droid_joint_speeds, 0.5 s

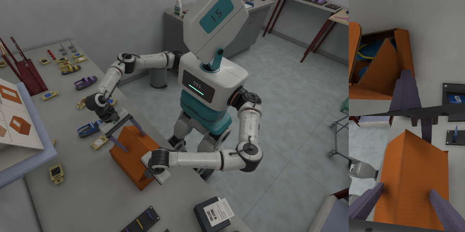R joints 101 17 -98 56 -48 88 -48, 525 -31 1008, -26 44 -86, 96 0 -29, 101. L joints 98 31 -99 76 -73 77 45, 553 123 927, 1 -24 -97, -3 97 -24, 0. Torso joints 333. Base. Camera 728 393 1730, -48 -44 -76, -72 69 6

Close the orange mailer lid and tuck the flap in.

[0.25, 0.19, -0.22, 0.97, -0.55, -0.77, 0.40, 0.39, -0.01, 0.00, 0.00, -0.01, 0.00, -0.01, -0.01, 1.00, 0.002, 0.000, 0.000, 0.000]
